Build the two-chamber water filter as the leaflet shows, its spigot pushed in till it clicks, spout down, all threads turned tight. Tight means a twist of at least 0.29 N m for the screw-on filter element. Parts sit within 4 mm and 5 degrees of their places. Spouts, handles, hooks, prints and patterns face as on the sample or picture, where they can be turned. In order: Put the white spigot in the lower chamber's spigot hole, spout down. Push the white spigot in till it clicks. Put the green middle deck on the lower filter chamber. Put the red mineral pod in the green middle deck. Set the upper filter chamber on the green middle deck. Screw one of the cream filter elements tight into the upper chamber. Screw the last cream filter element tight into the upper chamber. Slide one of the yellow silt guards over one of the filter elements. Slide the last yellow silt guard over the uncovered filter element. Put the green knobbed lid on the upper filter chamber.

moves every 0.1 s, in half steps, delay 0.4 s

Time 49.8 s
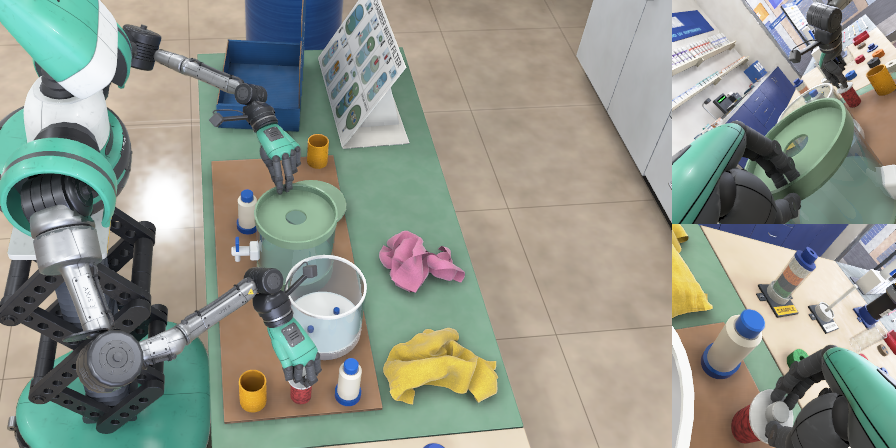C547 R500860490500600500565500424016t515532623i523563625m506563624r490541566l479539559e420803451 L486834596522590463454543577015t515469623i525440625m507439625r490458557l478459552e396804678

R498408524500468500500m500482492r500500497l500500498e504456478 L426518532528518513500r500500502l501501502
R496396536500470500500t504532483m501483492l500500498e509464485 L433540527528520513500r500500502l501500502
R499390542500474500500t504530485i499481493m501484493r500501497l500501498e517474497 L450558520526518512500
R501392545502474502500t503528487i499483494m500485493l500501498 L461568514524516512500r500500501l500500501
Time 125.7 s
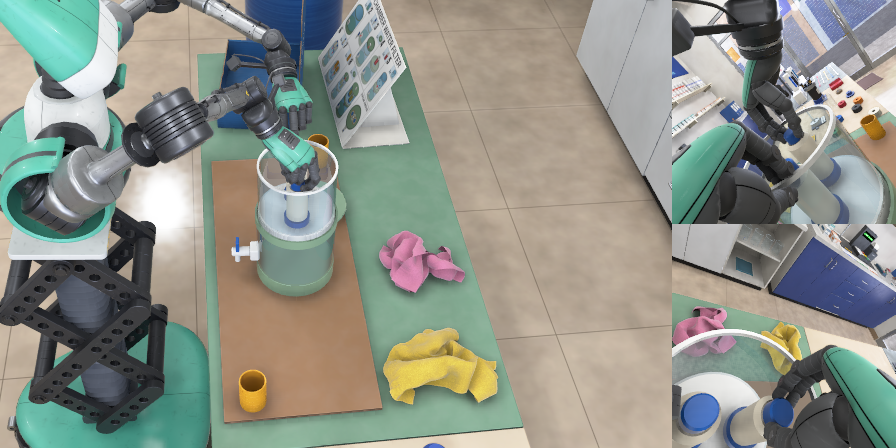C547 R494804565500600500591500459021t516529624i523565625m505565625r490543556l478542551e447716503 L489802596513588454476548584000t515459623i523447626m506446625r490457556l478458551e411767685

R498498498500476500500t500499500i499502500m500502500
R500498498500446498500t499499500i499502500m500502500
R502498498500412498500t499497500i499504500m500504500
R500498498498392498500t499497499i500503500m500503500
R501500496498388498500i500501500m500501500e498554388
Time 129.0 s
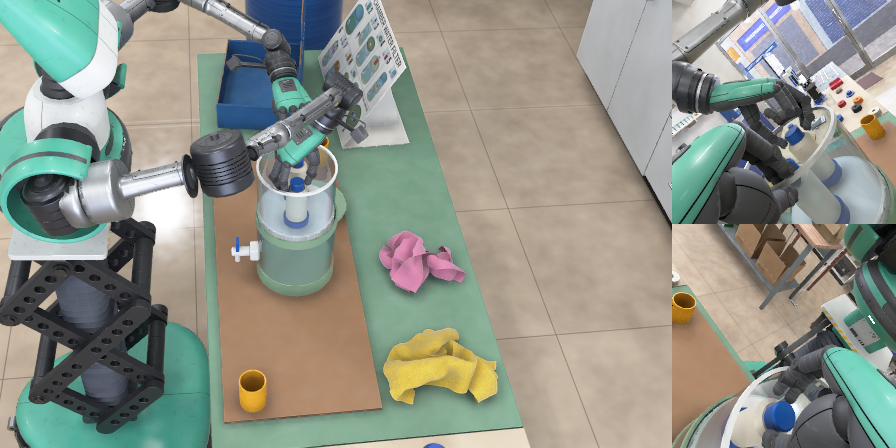C547 R493804565500600500414500449034t515522624i524571625m506571625r490540566l478539559e463748517 L489802596513588454476548584000t515459623i524447626m506446625r490457556l478458551e411766685

hold
R499498504500502500500t500505500i500495500m500496500
R499496506500504500500m500495500
R499498506500514500500t500505500i500495500m500495500
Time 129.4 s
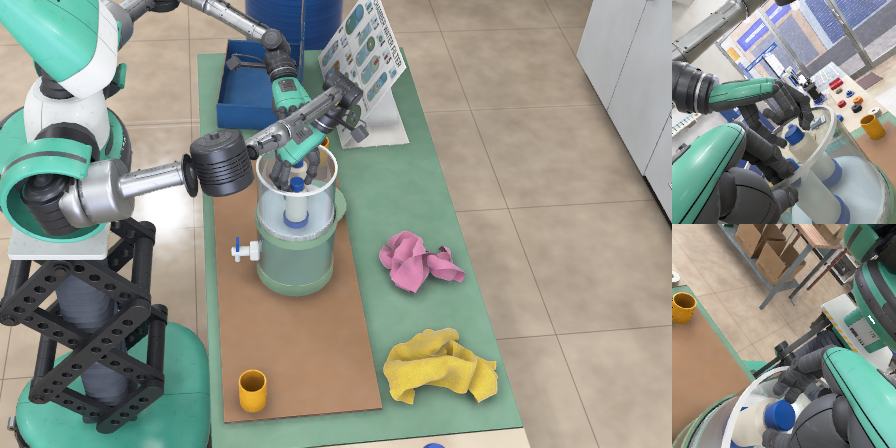C547 R494804565500600500414500449033t515523624i524571625m506571625r490540566l478539559e463748517 L489802596513588454476548584000t515459623i524447626m506446625r490457556l478458551e411766685

R500498502500530500500t499500500i500495500m500495500e501496494
R500500500502562500500t501515496i499493498m500493497r500501499l501500499
R502500498502592500500t503531488i498486495m499487494r500500497l501500497e505498444
R502498498502610500500t506541481i497482493m499482491
R502498498502614500500i497482493r500500497l501500497e498504398
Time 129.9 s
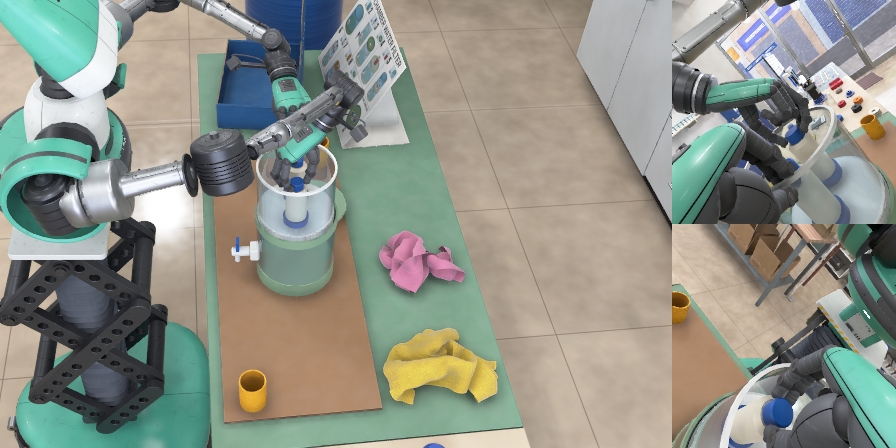C547 R493804566500600500409500459025t515526625i524566626m506567626r490540566l478539559e463748517 L489802596513588454476548584000t515459623i524447626m506446625r490457556l478458551e411766685

R500498498502614500500t506539481i496480493m499479491r500500497l501501497e494520386
R500496500502614500500t506538482i496481493m499480491
R502496500502614500500t506535484i497482494m500481492r500500497l500500498e469492392
R502496500502614500500t505532486i498483494m501483493l500500498e459468404
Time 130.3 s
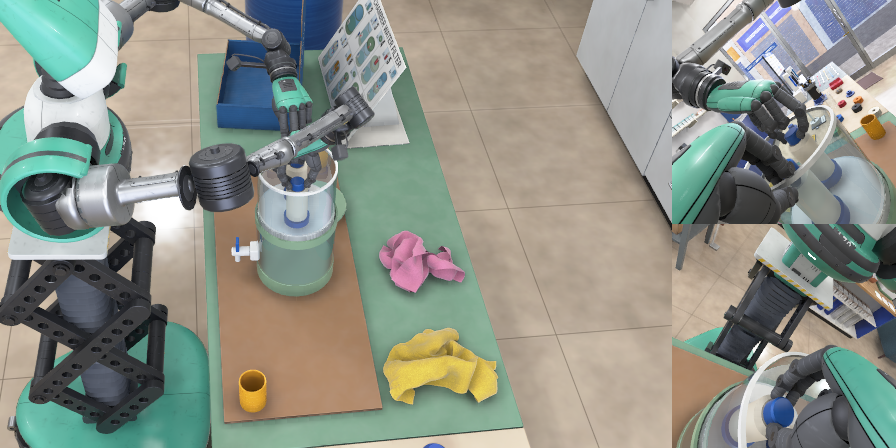C547 R494804566500600500404501527020t514530624i525564625m506566625r490540563l479539556e464748502 L489802596513588454476548584000t515459623i524447626m506446625r490457556l478458551e411766685

R502496500502614500500t504530488i498484495m500485494r500501497l500500498
R500494500504614501500t504527490i497486495m499486494l500501498e448442435
R500494502504608499500t503525491i497487496r500501498
R499494504502600498500t503523492i498488496m500487495r500501498l500501499e450404498
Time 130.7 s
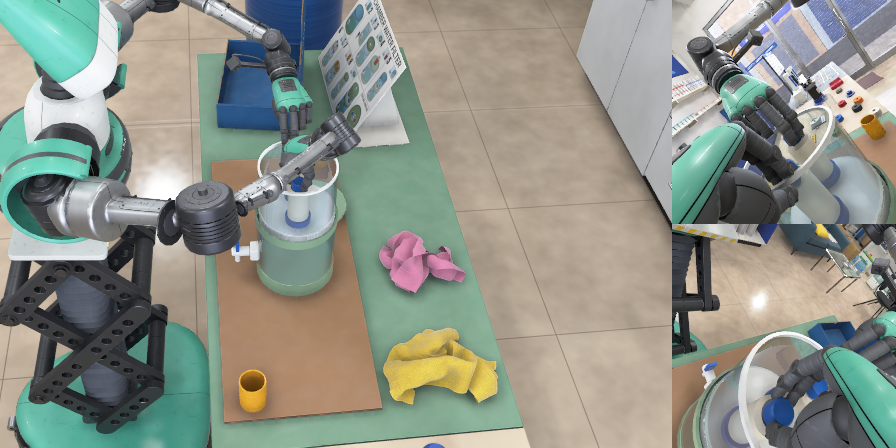C547 R494804566500600499451501587020t515530624i524565625m507566625r490540560l479540553e459747481 L489802596513588454476548584000t515459623i524447626m506446625r490457556l478458551e411766685

R499494506502584500500t503522492m500488495l500501499e453394529
R499494506504570501500r500501499
R499494506502558500500t504524491m499487494r499502499
R499494506502556500500t504527490i497487496m499486494
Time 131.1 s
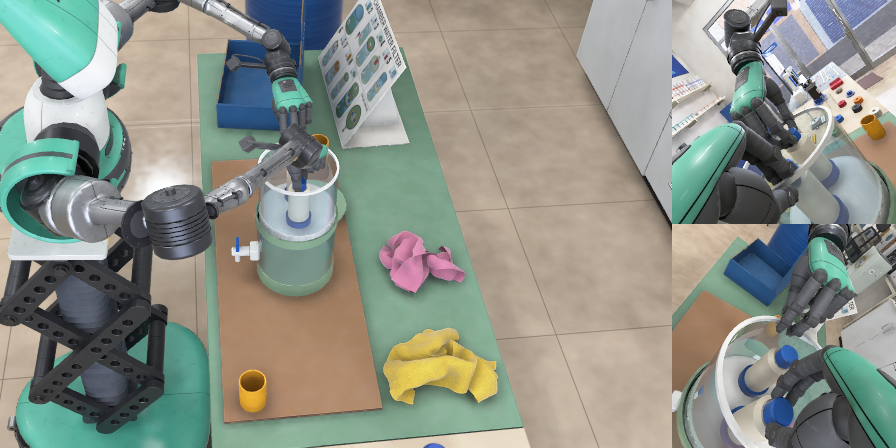C547 R493804566500600499524501597021t515529624i524565625m506566625r490541557l478541551e449733473 L489802596513588454476548584000t515459623i524447626m506447625r490457556l478458551e411766685

R499494504502556500500t505528490i497486496m499485494e456426582
R499494504502558500500t505529489i497486495e469452564
R499496504500560500500e482472550 Lt504465480i494521489m498521487
R501498504500562500500t505527490i498486495e494486539
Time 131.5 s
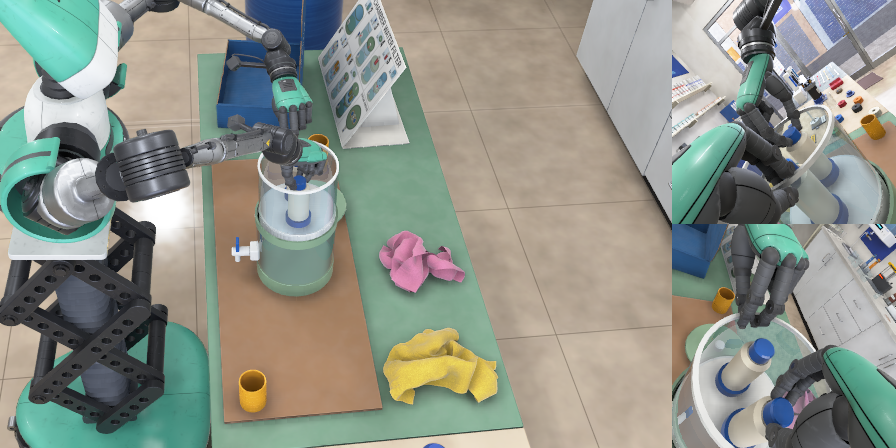C547 R493805566499600500564501577021t514529624i524564625m506566625r490543556l478541551e439713486 L489802596513588454476548584000t515459623i524448626m506447625r490457556l478458551e411766685

R501498504500576500500e512506526
R502498502502596500500e537526522
R502498502502610500500e556544527
R502498502502614502500e569558534
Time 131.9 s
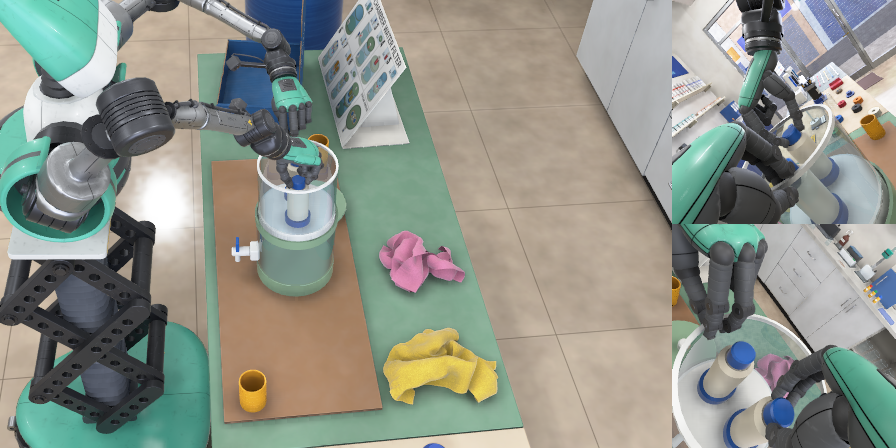C547 R493804566500600500590501544021t515529624i523564625m505566625r489543556l478541551e435706496 L489802596513588454476548584000t515459623i524448625m506447625r490457556l478458551e411766685

R500498502500584502500e556552527
R498498502500542502500
hold
Rt504527490m501487494
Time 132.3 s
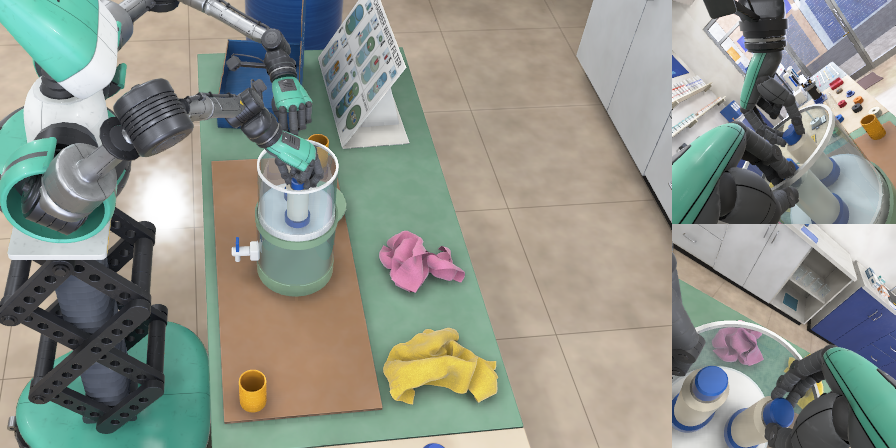C547 R494804566500600500597500476021t515529624i524564625m505565625r489543556l478541551e444713501 L489802596513588454476548584000t515459623i524448625m507447625r490457556l478458551e411766685

hold
Rt502518495i499491498m500491497 Li494520490
R500498502500498500500t500504499i500498499m499498499
R500498502500494500500t500499500i500501500m499500500
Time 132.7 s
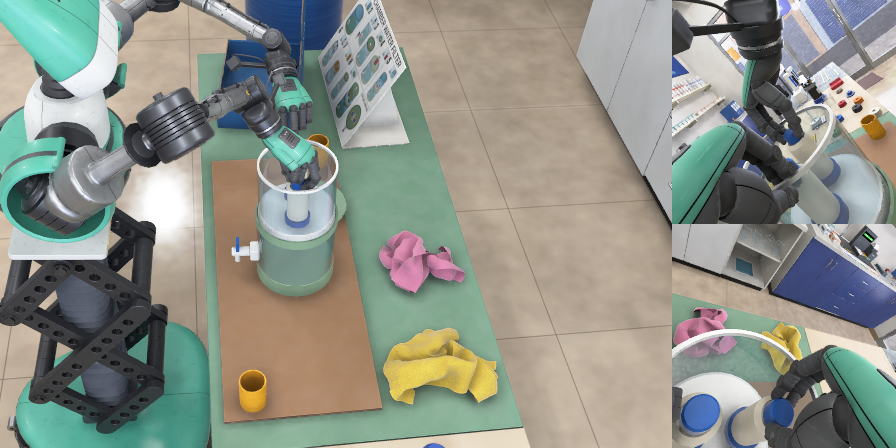C547 R494804566500600500591500459021t515529624i524564625m505565625r489543556l478541551e448717503 L489802596513588454476548584000t515460623i524448625m507447625r490457556l478458551e411766685

R500498502500484500500t500499500i500501500m500501500
R500496500500466500500t500498500i499502500m500501500
R500498500500432500500t500498500i499502500m500502500
R500498498498402500500t500495500i500505500m500504500r500499502l500499501e491516405
R501500494498388498500i500504500m501504500r501497503l501498505
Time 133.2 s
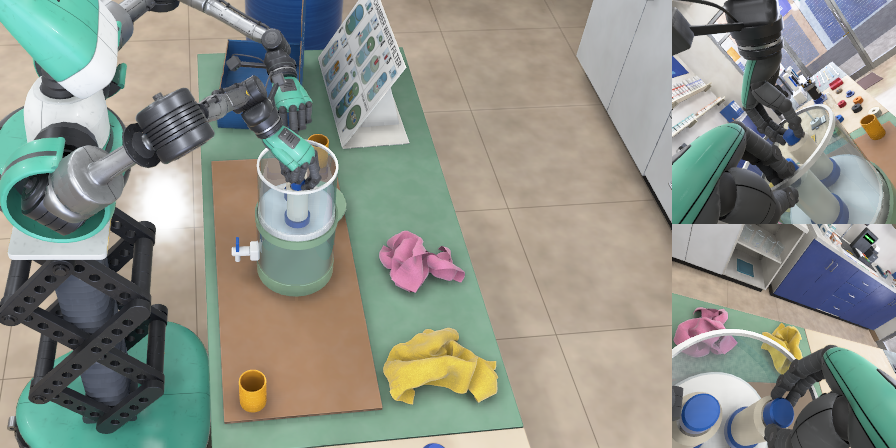C547 R494804566500600500592500461024t515527624i524566626m505567625r489543556l478541551e448717502 L489802596513588454476548584000t515459623i524448626m507447625r490457556l478458551e411766685

R501500494498390498500t500498500m501502500r500498506l500499504e490538403
R501502496500400498500m501500500r500499504l500499503
R502500498500410498500l501499504e505560434
R504500499500416500500r500500502l501499504e519588436
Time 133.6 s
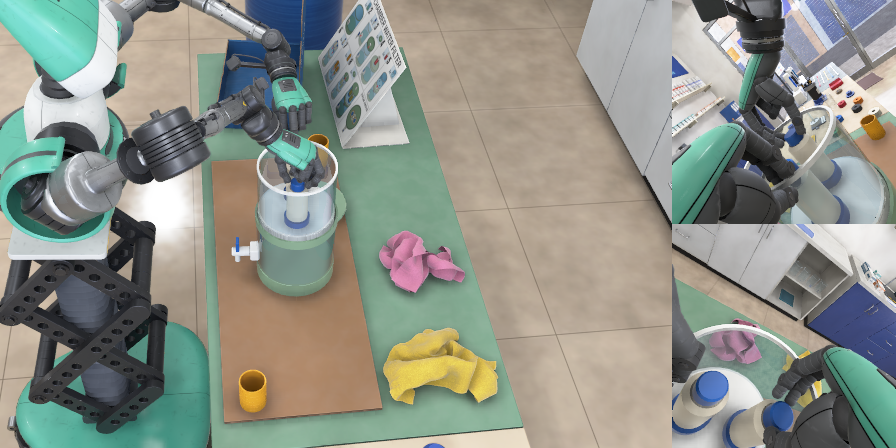C547 R494804566500600499599500512032t515523624i524570626m505571626r490542557l478541551e446720486 L489802596513588454476548584000t515459623i524448626m507447625r490457556l478458551e411766685

R503502496500416500500r500500502e527612446
R503504494500416500500r500500502e530620464
R501506494498410500500r500500502l500500501e534620489
R501506496498400502500r500500502
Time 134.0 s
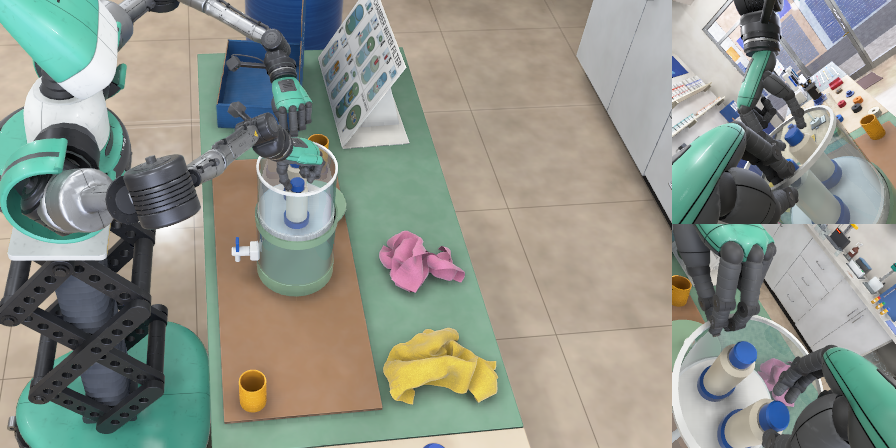C547 R494804566500600499569500572034t515522624i524571626m506571626r490540562l478539557e447732472 L489802596513588454476548584000t515459623i524448626m507447625r490457556l478458551e411766685

R500504498498390502500r500500502
R500500502500386500500
R497502504500386500500e543526586
R498502502500386500500
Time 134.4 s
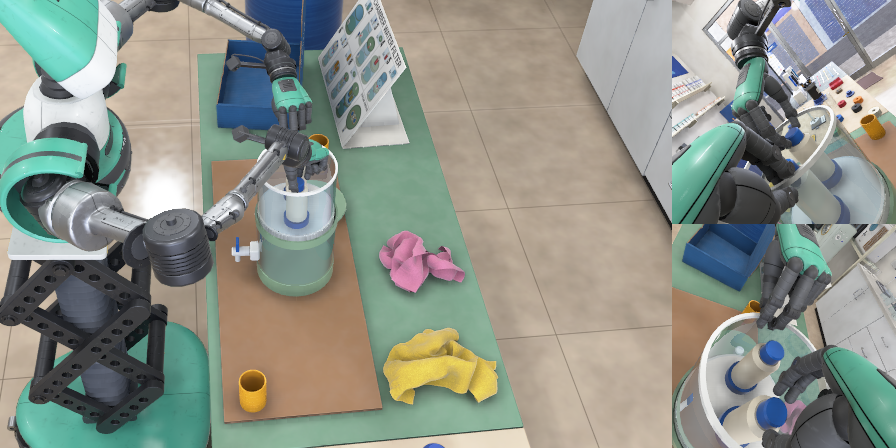C547 R494804566500600499515501599034t515522624i524571626m506571626r490540564l478539559e454754469 L489802596513588454476548584000t515459623i524448626m507447625r490457556l478458551e411766685

R498502502500384500500e531500606
R498502502498384498500e524484613
R498500502498386498500
R498498502498386498500e507486605
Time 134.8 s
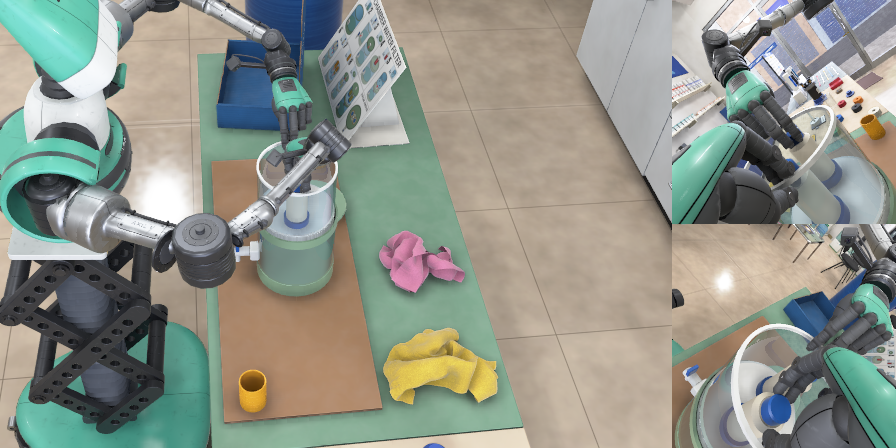C547 R494804566500600500441500581034t515523624i524571626m506571626r490540566l478539559e462761485 L489802596513588454476548584000t515459623i524448626m507447625r490457556l478458551e411766685

R495500503496388497500e496454597
R500498502497390495500e484420585 Le500504500
R502494500497416495500e479422564 Lm498522485
R502498498498456498500
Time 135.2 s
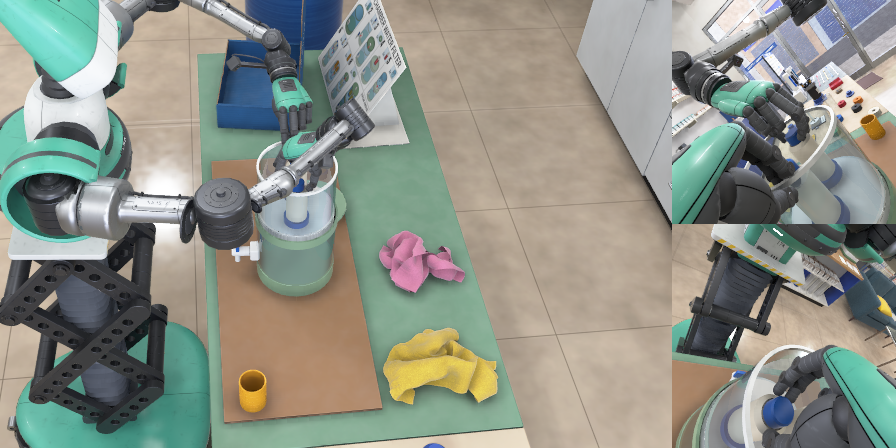C547 R494804566499600501401499514034t515523624i524571626m506571626r490540566l478539559e466759506 L489802596513588454476548584000t515459623i524448626m507447625r490457556l478458551e411766685

hold
hold
hold
hold
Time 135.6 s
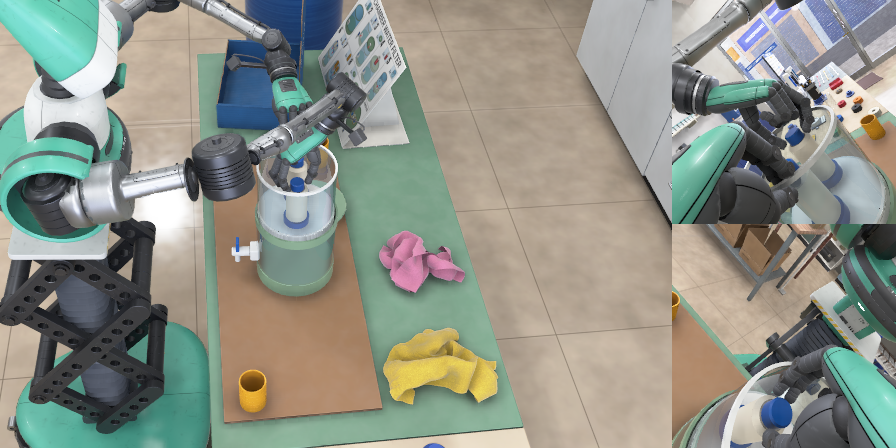C547 R493804566499600500413499451034t515523624i524571626m506571626r490540566l478539559e463747518 L489802596513588454476548584000t515459623i524448626m506447625r490457556l478458551e411766685

hold
R498500500500502500500t500505500i500494500m500494500
R498500500500506500500
R500500500500514500500i500494500m500494500
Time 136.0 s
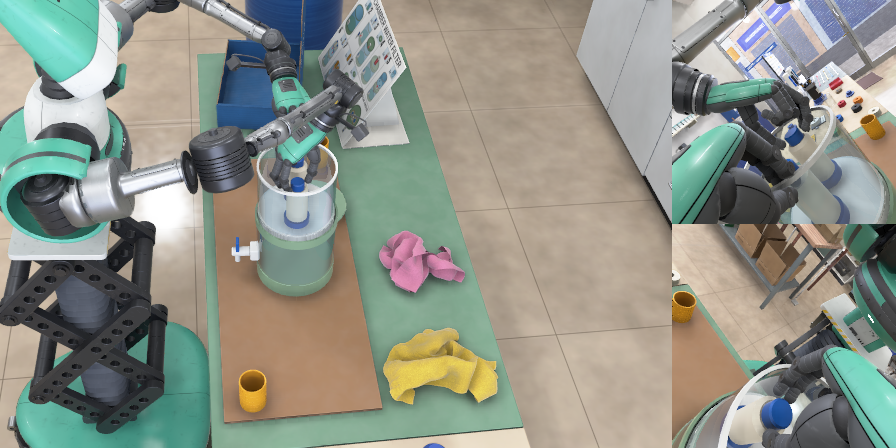C547 R494804566500600500414500449034t515523624i524571626m506571626r490540566l478539559e463747518 L489802596513588454476548584000t515459623i524448626m506447625r490457556l478458551e411766685

R500500500500530500500t500503499i500498499m500498499
R500500500500562500500t502519494i499491497m500491496r500500498l501501498
R502500500502592500500t504533486i498484494m499484492r500500497e503500442
R502498498502610500500t506540482i497480493m499480491l501501497
R503498496502614502500m499481491r500500497e498506398
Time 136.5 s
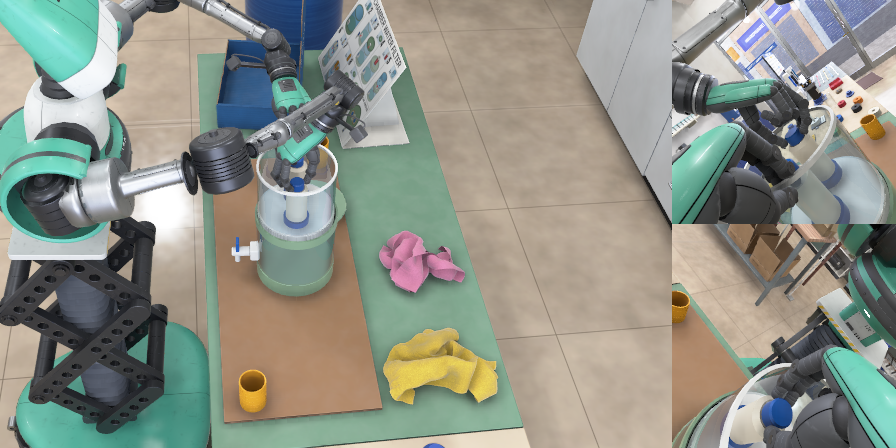C547 R494804566500600500409500459025t514526624i524566626m506566626r490540566l478539559e463747517 L489802596513588454476548584000t515459623i524448626m506447625r490457556l478458551e411766685

R500498498502616502500t507538482i497479492m499480490r500500497l500500498e494516388
R502498498502616500500t508537483i497480493m499480491r500500497l500500498
R502496498502614498500t508535484i496482493m499481491r500500497l500500498
R502496498502614498500t508532486i496483494m498482492l500501498e458468400
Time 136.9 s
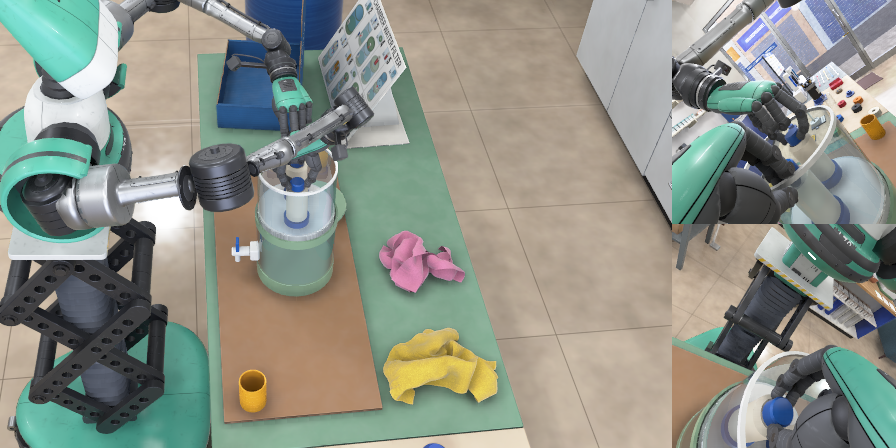C547 R494804566500600499404500526021t513529623i524564625m507565625r490540563l479540556e464748502 L489802596513588454476548584000t515459623i524448626m506447625r490457556l478458551e411766685

R502496500502614500500t507530488i496484494m498483493r500501497l500501498
R500494500504614499500t506528490i497485495m499485494l500501498e448440435
R500494502504606499500t506527490r500501498l500501498
R497492504504600499500t505526490i497485495m499486494r500501499e448404496
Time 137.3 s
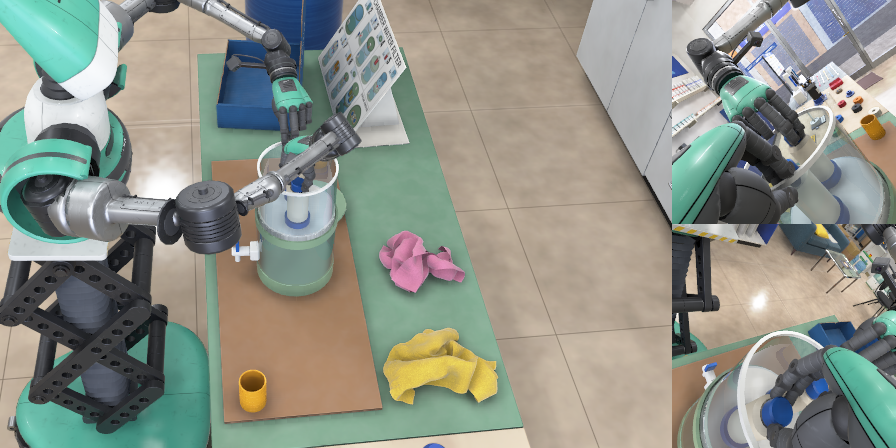C547 R494805566500600499451501587021t514529624i524565625m507565625r490540559l478540554e459747481 L489802596513588454476548584000t515459623i524447626m506447625r490457556l478458551e411766685

R497494506502584498500t505525491i497486495m499487494r500501499e450390530
R497494506502568498500r500501499
R497494506502556500500
R497494506502552500500t505527490i498485495m500486494r499501499 Lt505465481m499521486
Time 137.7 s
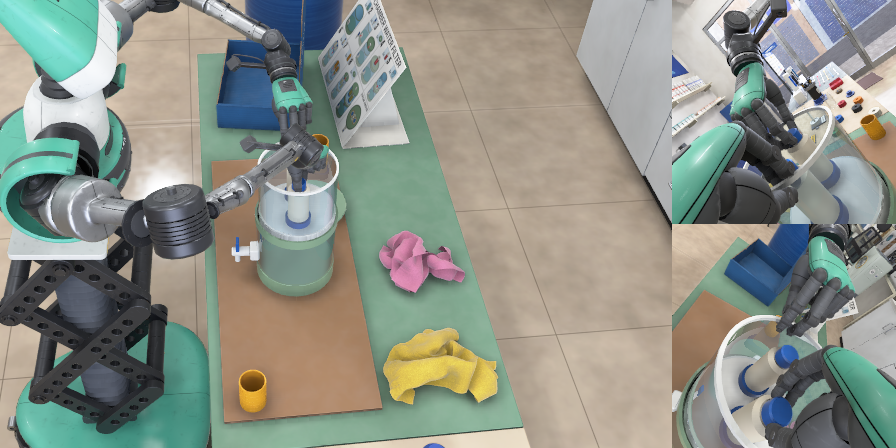C547 R494805566499600499524501597021t515529624i524565625m506565625r490542557l478542551e449733473 L489802596513588454476548584000t515459623i524448626m506447625r490457556l478458551e411766685

R497496504500552500500e459428578
R499496504500556500500e469452564
R499496504502560500500e480470549
R499496504502560498500e487484540
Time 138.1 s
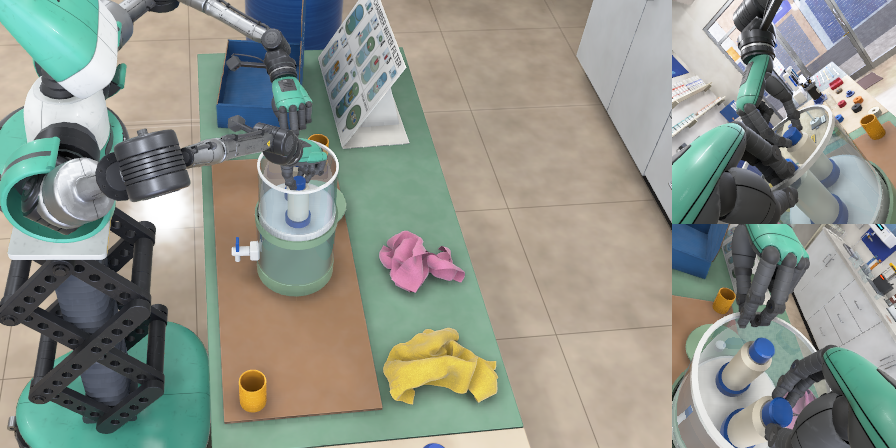C547 R493805566499600500563501577021t515528624i523565625m506565625r490542556l478542551e440713486 L489802596513588454476548584000t515459623i524448626m506447625r490457556l478458551e411766685

R499496504500572498500e508500528
R501498506500592500500e533522524
R501496504502608500500e554540527
R501500504502614502500e568558533
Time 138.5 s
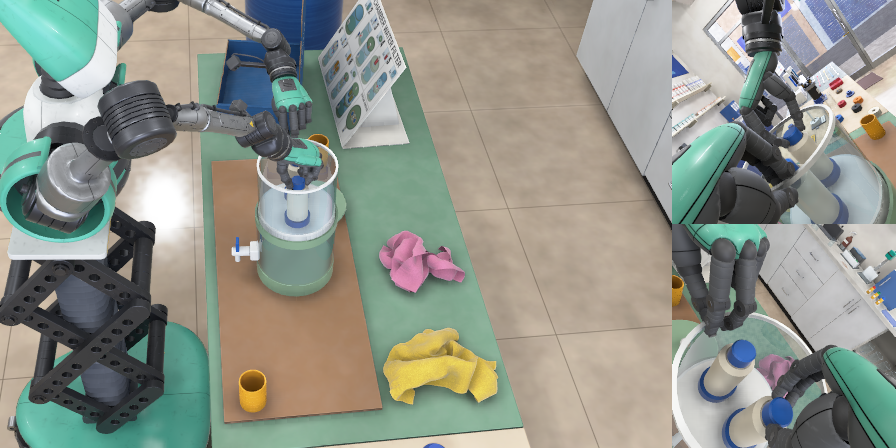C547 R494805565499600500589501546021t514528624i523565625m506565625r489543556l478542551e435706496 L489802596513588454476548584000t515460624i524448625m506447625r490457556l478458551e411766685

R500498502500592502500e558554532
R498500502500550502500
hold
hold
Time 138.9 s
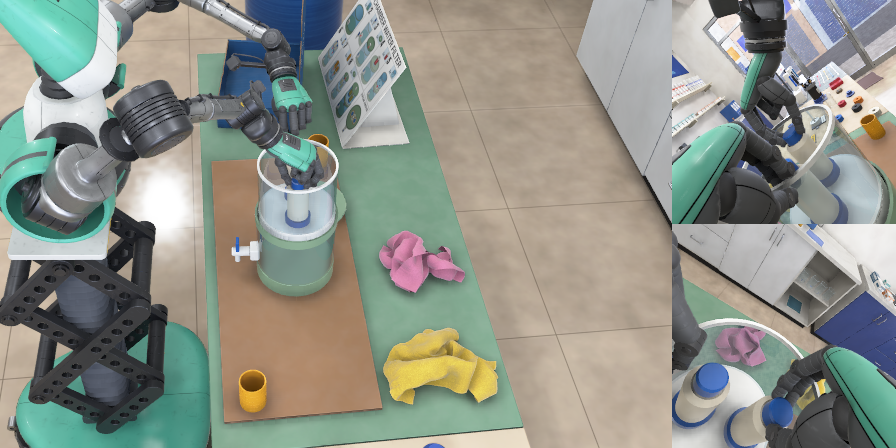C547 R494804566500600501598500479021t514528624i523565625m506565625r489543556l478542551e444713501 L489802596513588454476548584000t515460624i524448625m506447625r490457556l478458551e411766685

hold
R499496504498496500500t505521494i499489497m499489496
R499496504498494500500t502507498i500496499m500496499
R499496504500484500500t500499500i500501500m500501500
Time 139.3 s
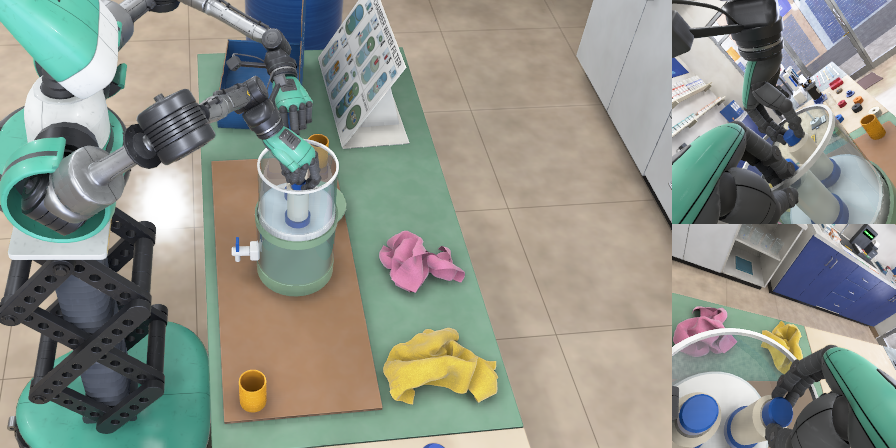C547 R494805566500600501591500458021t515528624i523565625m507565625r489543556l478542551e448717503 L489802596513588454476548584000t515460624i524448625m506447625r490457556l478458551e411766685

R500498502500470500500t500499500i499501500
R500498500498438500500t500498500i499501500m500501500
R500498498498408498500t500498500i500502500m500502500
R500498498498390498500t500495500i500504500m500504500r500499501l500499501e489526395
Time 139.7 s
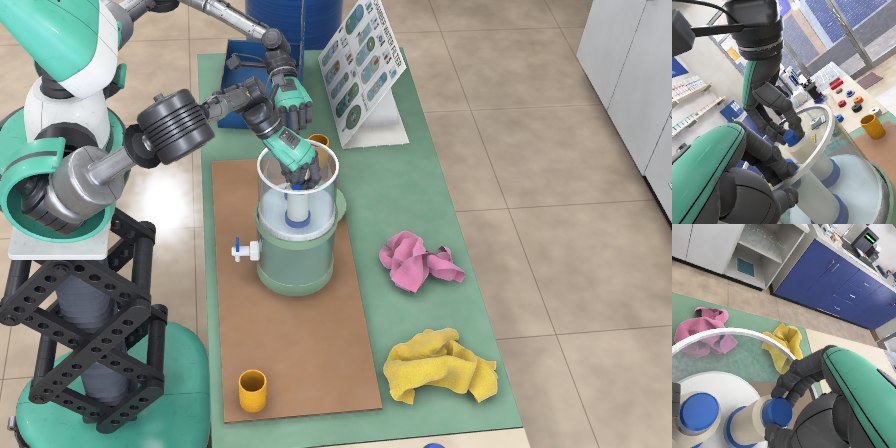C547 R494804566500600500593500462024t515527624i524566626m506566626r489543556l478542551e448717502 L489802596513588454476548584000t515460624i524448625m506447625r490457556l478458551e411766685

R501500496498388498500r500499502l500500503
R501500496498396498500t500498500r500498506l500499504
R500500498500408498500r500499504
R502500498500414500500l501498505e514578439
